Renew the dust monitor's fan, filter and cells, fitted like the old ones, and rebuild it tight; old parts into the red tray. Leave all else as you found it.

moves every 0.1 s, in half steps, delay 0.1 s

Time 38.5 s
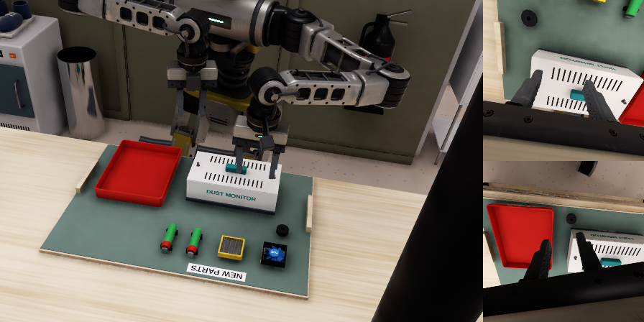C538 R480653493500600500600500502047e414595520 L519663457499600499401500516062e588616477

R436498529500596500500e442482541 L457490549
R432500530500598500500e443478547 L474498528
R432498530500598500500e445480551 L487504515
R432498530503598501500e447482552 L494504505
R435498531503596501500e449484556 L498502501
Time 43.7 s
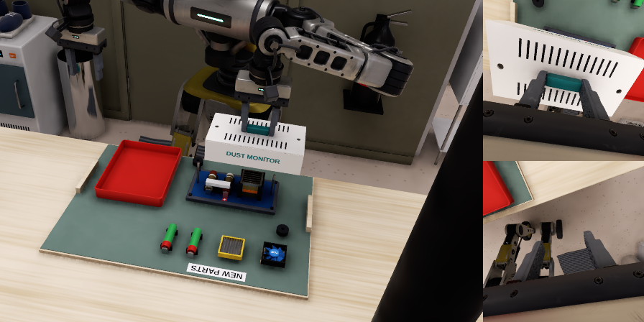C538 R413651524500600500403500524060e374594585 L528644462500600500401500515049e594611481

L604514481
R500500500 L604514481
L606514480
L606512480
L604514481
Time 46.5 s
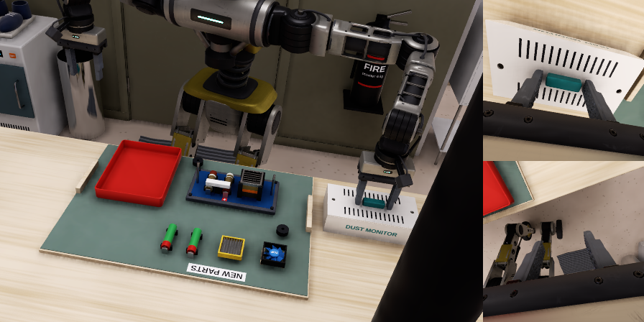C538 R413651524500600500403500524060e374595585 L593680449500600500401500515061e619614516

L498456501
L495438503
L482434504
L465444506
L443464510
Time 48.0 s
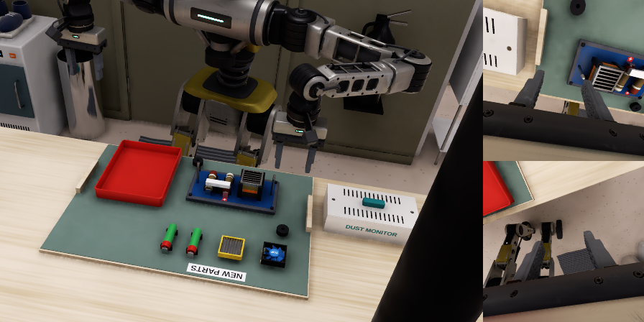C538 R413651524500600500403500524060e374595585 L539665460501600499401501515057e602616488

L423504515
L445506511
L468510507
L486510502
L494506501
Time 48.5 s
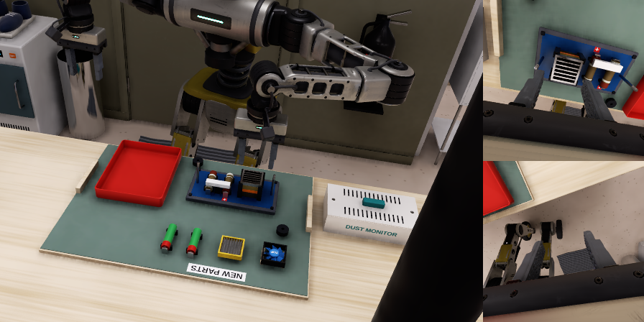C538 R413651524500600500403500524060e374595585 L523667463501600499401501514057e592617480

hold
hold
hold
hold
L502516499
L502530499501502502500
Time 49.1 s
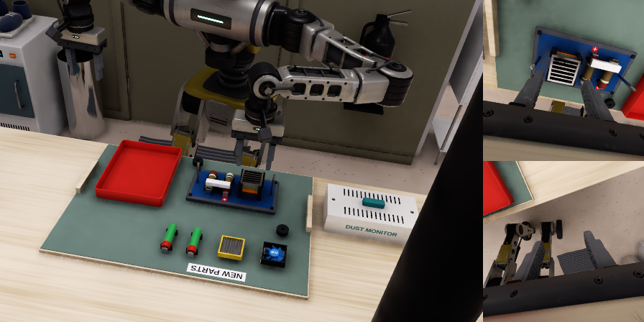C538 R413651524500600500403500524060e374595585 L522669463500600500401500515057e592617480

L502536499
L500536500
L500528500
L500518500
L500508500
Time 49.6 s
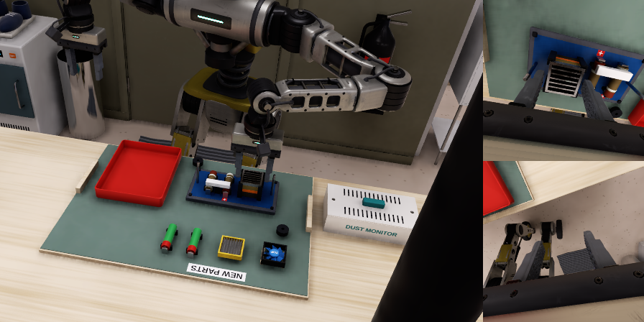C538 R413651524500600500403500524060e374595585 L523677463500600500401500515057e593620480

hold
hold
L500500500502500499488
hold
L500500500500500500500
hold
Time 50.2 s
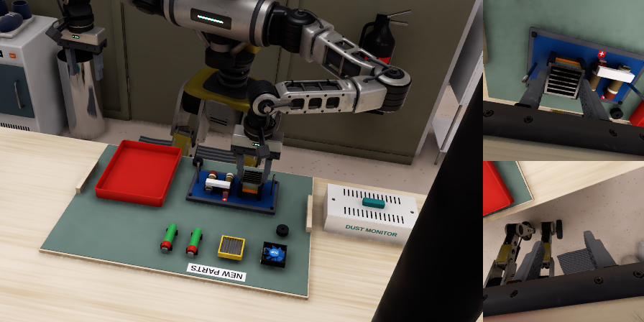C538 R413651524500600500403500524060e374595585 L523677463500600501401500515049e593620480

L500498500
L500484500
L500468500
L500452500
L499444498
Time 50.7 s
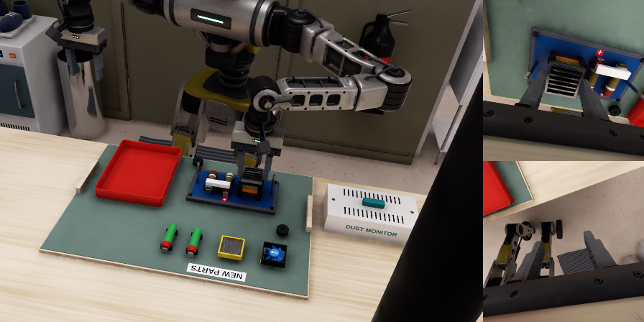C538 R413651524500600500403500524060e374595585 L523673463500600500401500515049e593619480

L497456490
L497476479
L495502462
L493526448
L489542436e477510484
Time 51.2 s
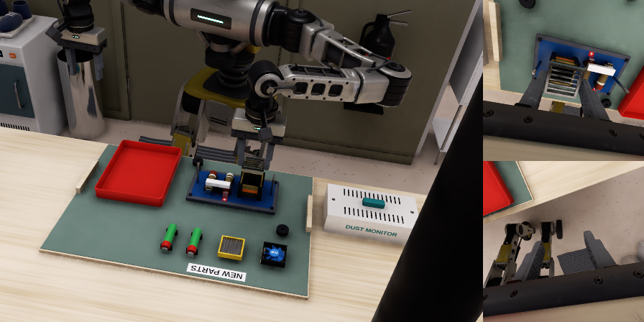C538 R413651524500600500403500524060e374595585 L522666457500600501401500515049e589618478

L488548428e468508480
L490552434
L492552446
L495554462
L498552477
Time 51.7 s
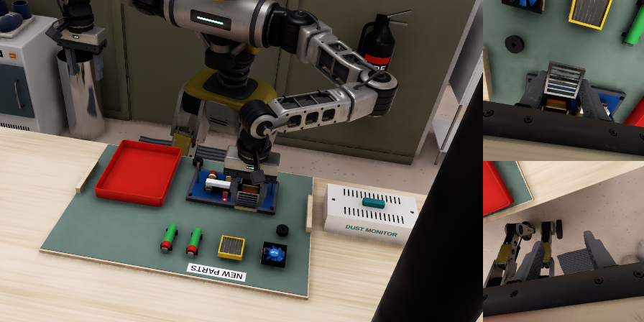C538 R413651524500600500403500524060e375595585 L519680440500600501401500515049e582622473

L498544487
L497536495
L498526496
L501518497
L500508500
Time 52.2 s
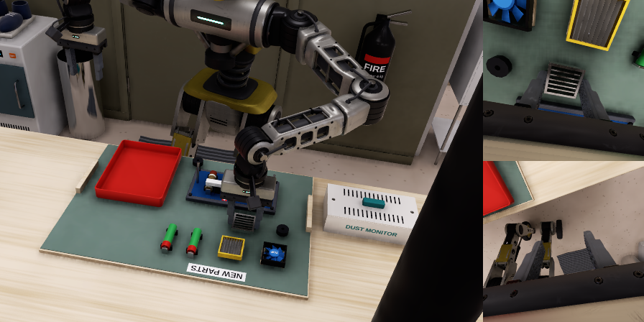C538 R413651524500600500403500524060e375595585 L518690437500600500401500515049e580626473

hold
hold
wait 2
L500502500500500500510
L500502500500500500509
hold
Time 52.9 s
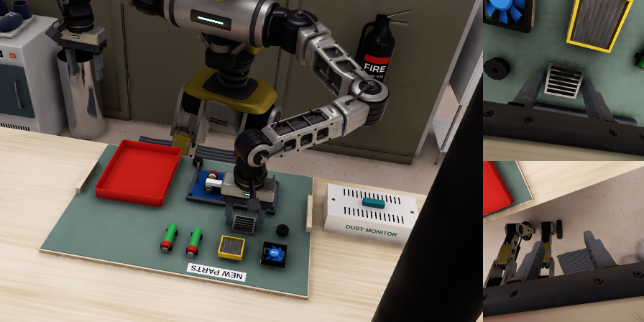C538 R413651524500600500403500524060e375595585 L518691437500600500401500515059e580626473

hold
L501490502
L501474502
L500454504
L502432513
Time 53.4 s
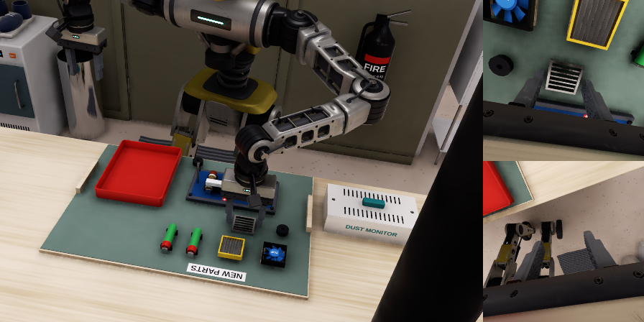C538 R413651524500600500403500524060e375595585 L519685438500600500401500515058e581624473

L505420529
L508420549e526466512
L511434568e533468517
L513458582
L512482581
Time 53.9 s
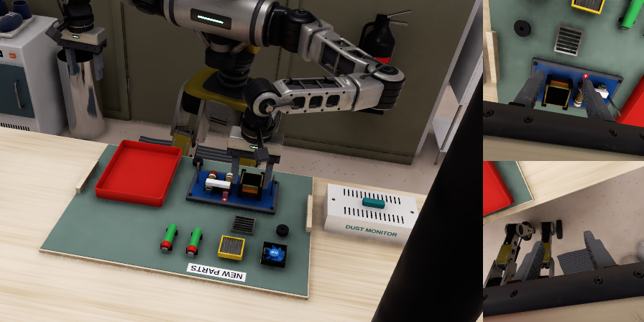C538 R413651524500600500403500524060e374595585 L521667453500600500401500515058e589617477

L509500565
L507514541
L502522519
L501522506
hold
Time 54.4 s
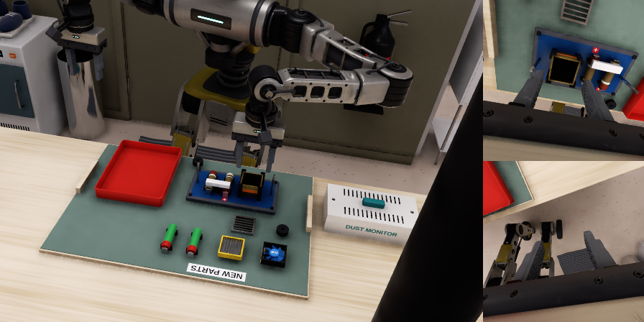C538 R413651524500600500403500524060e374595585 L522670463500600500401500515058e593618480

hold
hold
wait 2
L500516500
L498532501
L498538501
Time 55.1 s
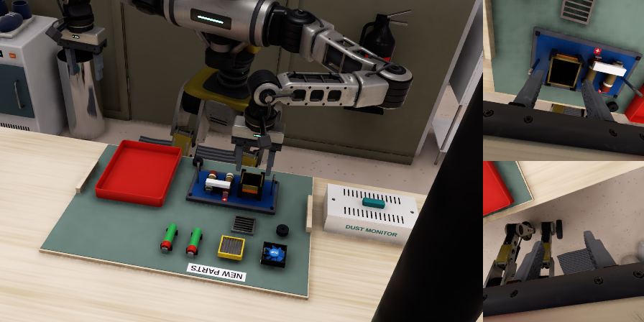C538 R413651524500600500403500524060e374595585 L522674463500600500401500515058e593619480

L500534500
L500528500
L500520500
hold
hold
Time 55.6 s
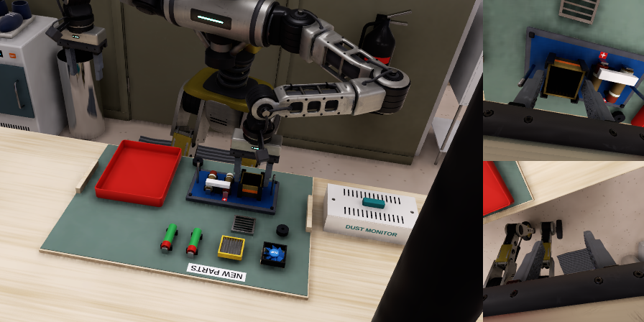C538 R413651524500600500403500524060e374595585 L522680463500600500401500515058e592621480

L500500500500500500488
hold
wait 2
L500498500500500500496
L502484499
L499466498
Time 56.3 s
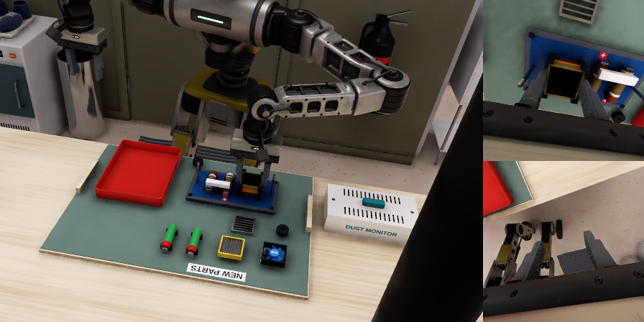C538 R413651524500600500403500524060e374595585 L522680463500600501401500515049e593621480

L493448499
L483436502
L459446502e463480474
L436466500e442484462
L414484501500498500500e424492457
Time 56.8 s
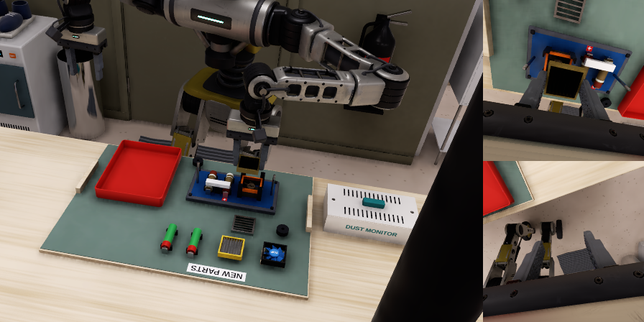C538 R413651524500600500403500524060e374595585 L516666463500600500401500515049e585616475

L401494501e406498457
L394496502e399496462
L394496502
L394496502
L394496502498498501500
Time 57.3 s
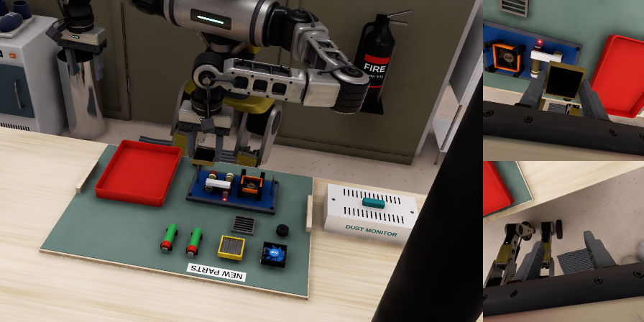C538 R413651524500600500403500524060e374595585 L488664464500600501401500515049e557616465

L396500501
L396508501
L402524500
L411540501
L429556501e437520517
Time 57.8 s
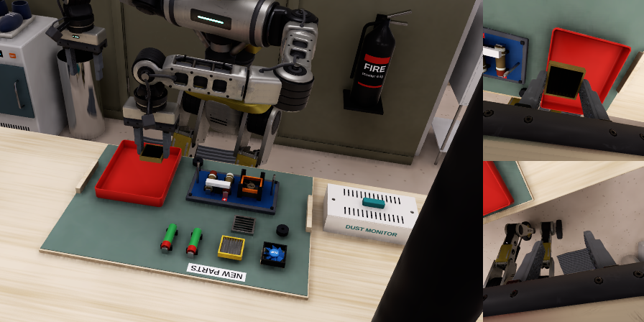C538 R413651524500600500403500524060e374595585 L460667464500600500401500514049e529618467

L451564499e454526515
L470564499e470530512
L482560500e480528510
L491552500
L495540498
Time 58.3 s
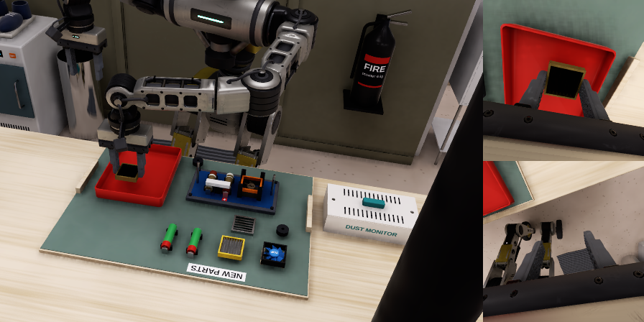C538 R413651524500600500403500524060e374595585 L449684465500600500401500514049e520625471

L497530499
L500518500
L500510500
L500502500
hold
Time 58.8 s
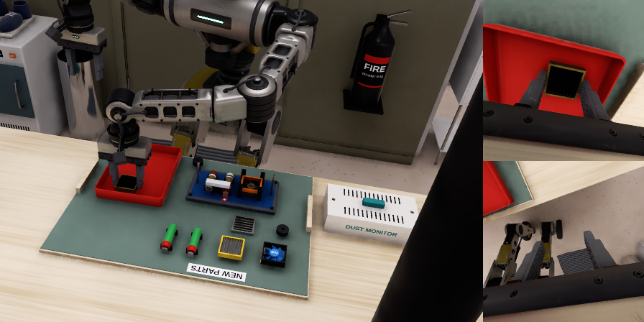C538 R413651524500600500403500524060e374595585 L448690465500600500401500514049e520627471

L500500500500498500500
hold
hold
L500500500500500500510
L500500500500500500509
hold
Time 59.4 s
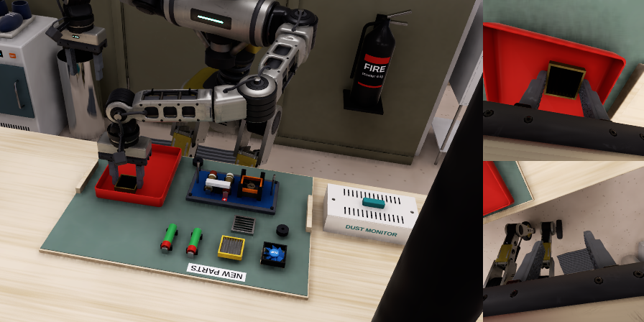C538 R413651524500600500403500524060e374595585 L448690465500600500401500513059e520628471

hold
L500490500
L500474500
L506454499
L515434499
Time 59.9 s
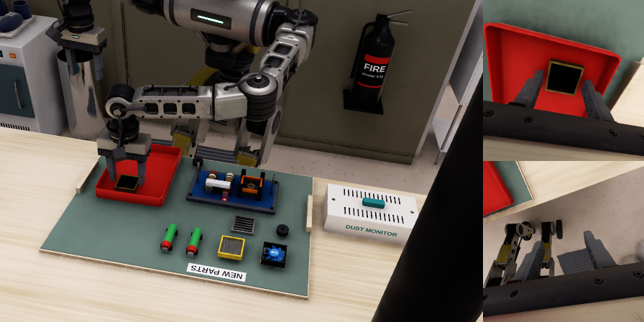C538 R413651524500600500403500524060e374595585 L449684465500600500401500513058e521625471

L535432499
L563446501e563470479
L586460499500502500500e589472477
L601468498
L607474497
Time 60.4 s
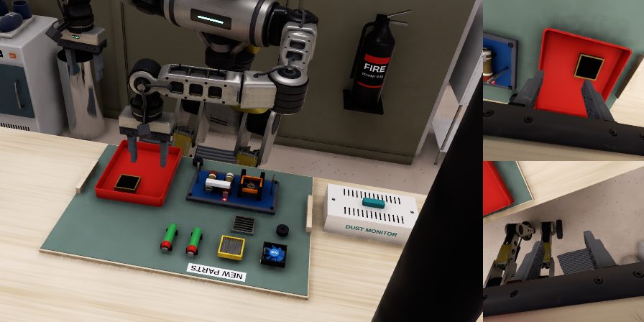C538 R413651524500600500403500524060e375596585 L468670464499600499401499514058e540618465

L607474497
L608474499
L608474499502502499500
L608474499
L607474497
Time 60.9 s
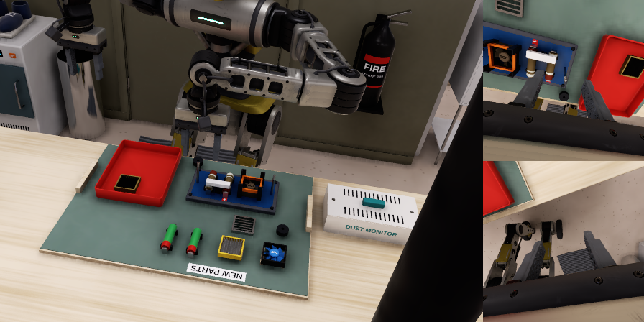C538 R413651524500600500403500524060e375595585 L497662464499600500401499515058e569616468

L604484499e594488539
L597500498
L579524498
L553550499
L529558500
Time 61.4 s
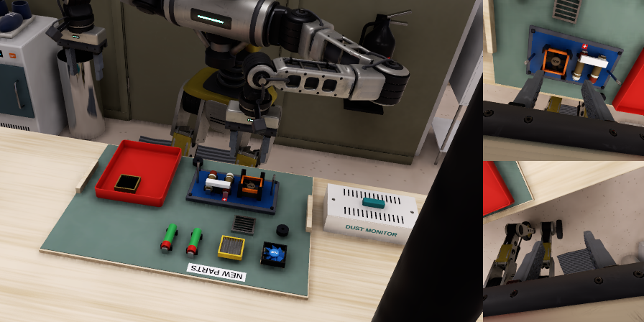C538 R413651524500600500403500524060e374595585 L521665463499600500401499515058e591616479

L513546500
L504528500
L500512500500502500500
hold
hold
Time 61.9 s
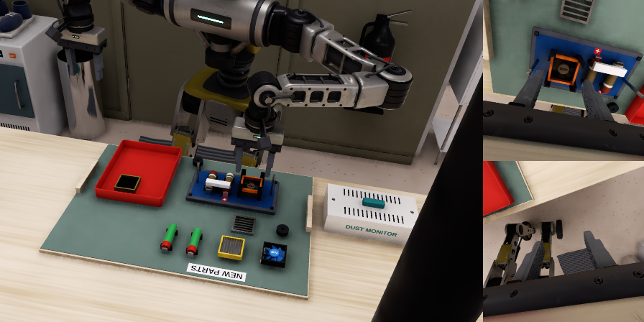C538 R413651524500600500403500524060e374595585 L522672463499600500401499516058e593619480

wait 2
L500516500
L500530500499498498500
L500536500
L499536498
L500528500
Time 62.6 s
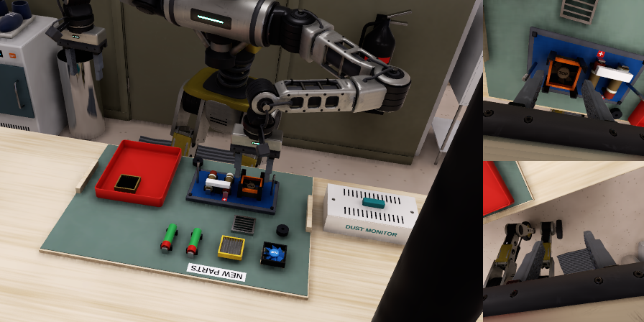C538 R413651524500600500403500524060e374595585 L522679463500600500401500515058e592621480

L500518500
L500510500
hold
hold
L500500500500500500488
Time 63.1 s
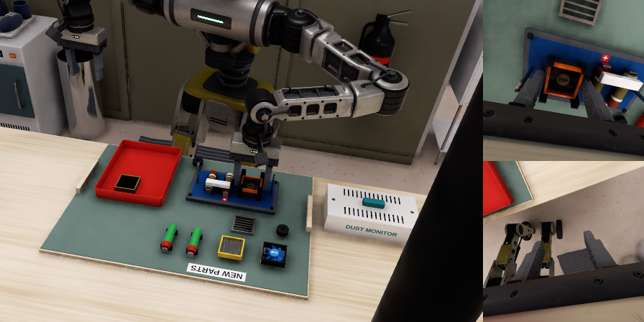C538 R413651524500600500403500524060e374595585 L522682463500600500401500515058e592622480

hold
hold
hold
L500496500
L500484500500500500496
L500466500
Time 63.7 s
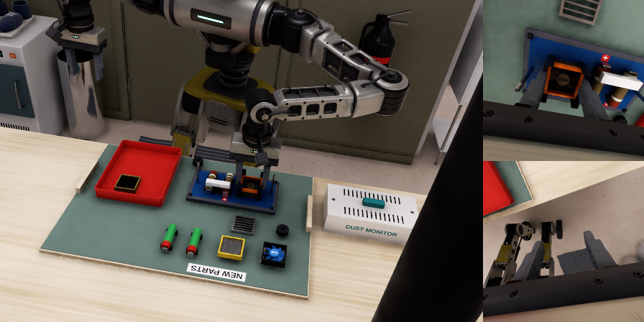C538 R413651524500600500403500524060e374595585 L522682463500600500401500515049e592622480

L500444500
L500428500
L496430497e495470494
L491440491
L479464479
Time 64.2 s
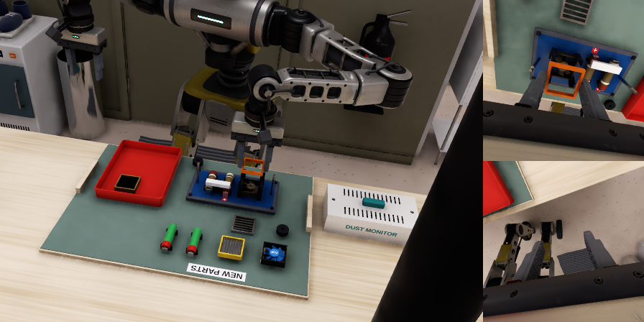C538 R413651524500600500403500524060e374595585 L522665462500600500401500515049e591616479

L465492468
L451514453
L439528443
L436542440
L440552445
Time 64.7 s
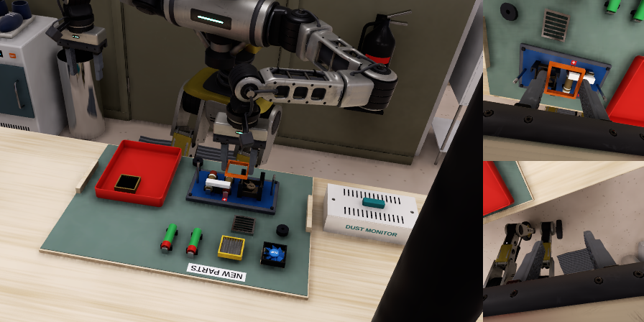C538 R413651524500600500403500524060e374595585 L509666451501600501401501515049e576618470

L453558454
L466562466
L476562478
L485556487e480516496
L492546493
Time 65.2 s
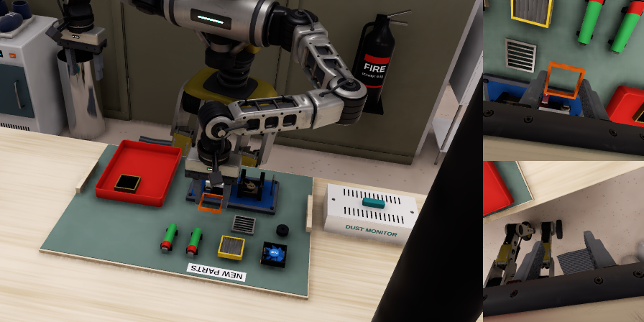C538 R413651524500600500403500524060e374595585 L499683441501600500401501515049e565624467

L497538495
L499530498
L500518500
L500508500
hold
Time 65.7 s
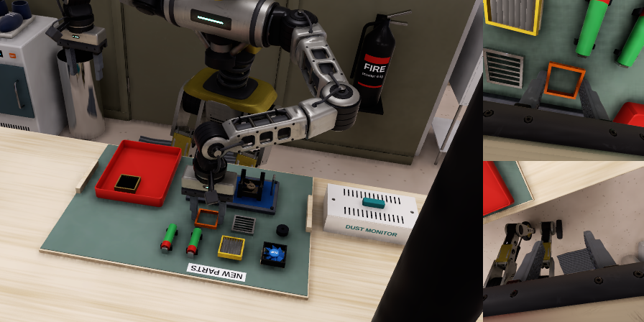C538 R413651524500600500403500524060e374595585 L498691440500600500401500515049e564627468

hold
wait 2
L500500500500500500510
L500500500500500500509
hold
hold
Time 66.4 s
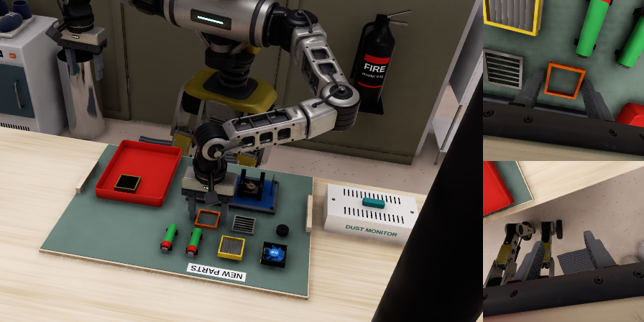C538 R413651524500600500403500524060e374595585 L498691440500600500401500515058e564627468

L500492500
L500478500
L502462504
L509446509
L523440520
L540448536
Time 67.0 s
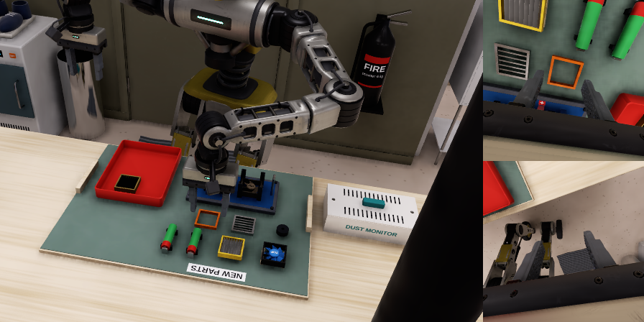C538 R413651524500600500403500524060e374595585 L499681442500600500401500515058e568622468

L554458552
L562462559
L564464558e568480531
L560468555e565476533
L551476546e551484531
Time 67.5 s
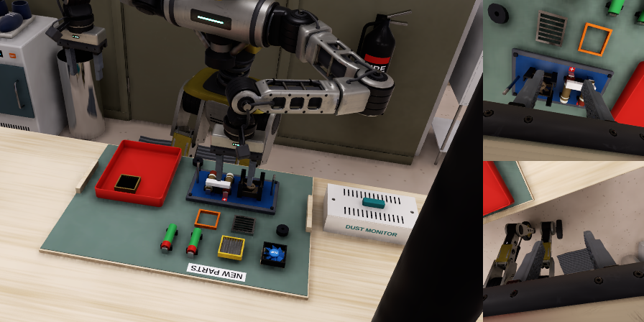C538 R413651524500600500403500524060e374595585 L515669456500600499401500515058e586617476

L537486535e536498525
L522504523e523500516
L512530512e509510509
L504538503e506512504
L502536499
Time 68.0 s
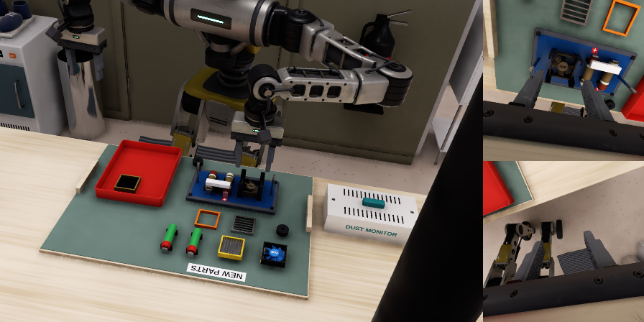C538 R413651524500600500403500524060e374595585 L522671463500600500401500515058e592618480

L500522500
L500510500
hold
hold
hold
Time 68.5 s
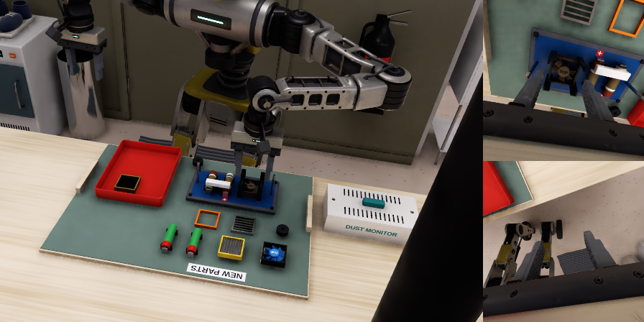C538 R413651524500600500403500524060e374595585 L522675463500600500401500515058e592619480

hold
L498508501
L498518501
L500528500
L500534500
L500534500
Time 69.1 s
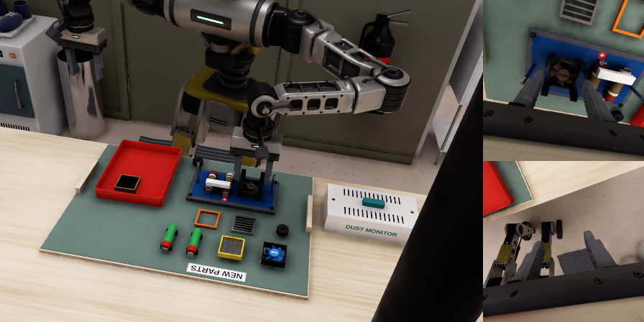C538 R413651524500600500403500524060e374595585 L522681463500600500401500515058e592621480

L500528500
L500520500
L500512500
L500506500
L500502500
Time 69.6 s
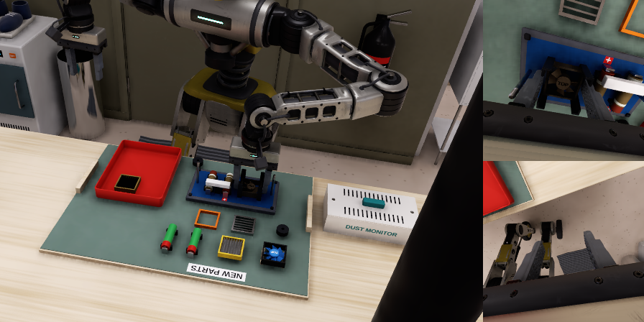C538 R413651524500600500403500524060e374595585 L522686463500600500401500515058e592623480

hold
L500500500501500502488
hold
L500500500500500500500
hold
L500496500500500500496
L500484500
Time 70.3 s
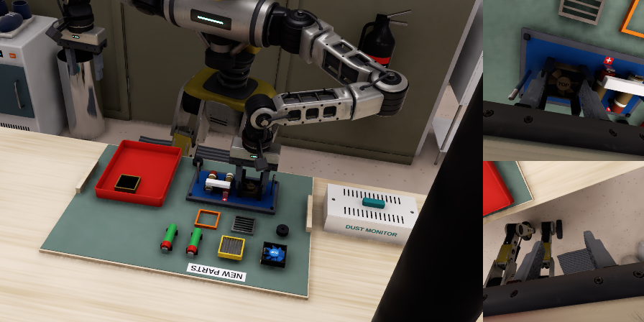C538 R413651524500600500403500524060e374595585 L522686463500600500401500515049e592623480

L500466500
L500442500
L500426500
L495426503
L483434506
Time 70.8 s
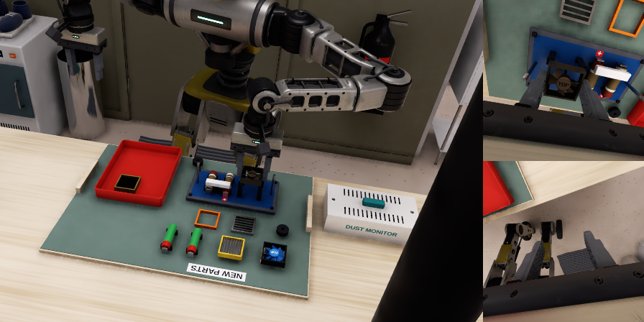C538 R413651524500600500403500524060e374595585 L522672463499600500401499515049e592618480

L461458512
L438482519e445488464
L418496524
L406502530
L400506533
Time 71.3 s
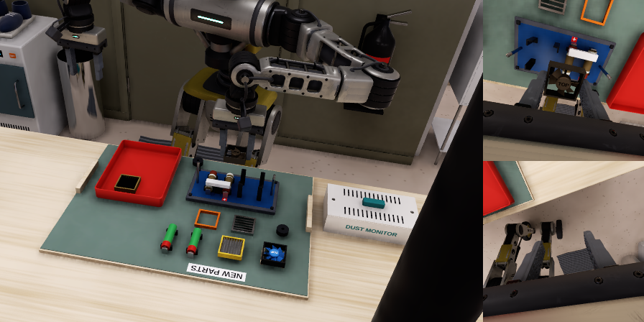C538 R413651524500600500403500524060e374595585 L506664468500600500401500515049e575616470

L399504531
L401504530500498500500
L401504530e396496486
L399504531e399492493
L402508532
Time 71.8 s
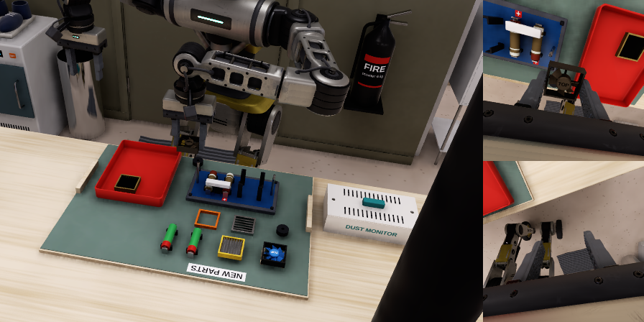C538 R413651524500600500403500524060e374595585 L478665477501600500401501514049e546616465

L407520529
L413534526
L429548523
L448558516499498503500
L469560508
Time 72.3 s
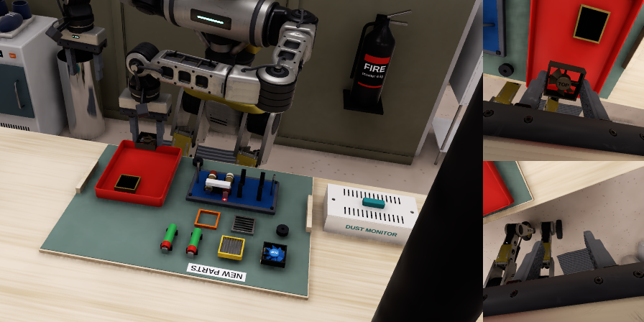C538 R413651524500600500403500524060e374595585 L455674484501600500401501514049e524621469

L482556504
L490548503
L495540503
L498528501
L500518500e498502501
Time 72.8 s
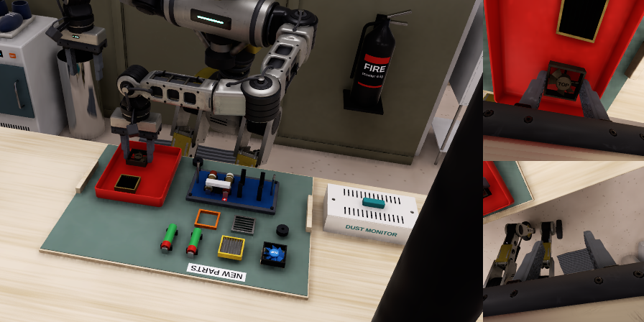C538 R413651524500600500403500524060e374595585 L451688486500600500401500513049e522628471

L499510498
L500502500
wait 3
L500500500500500500510
L500500500500500500509
hold
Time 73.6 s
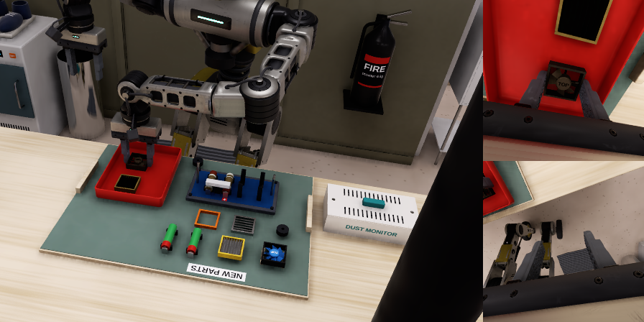C538 R413651524500600500403500524060e374595585 L451689486500600500401500513049e522628471

hold
hold
hold
L500492500
L500476500
L500452500
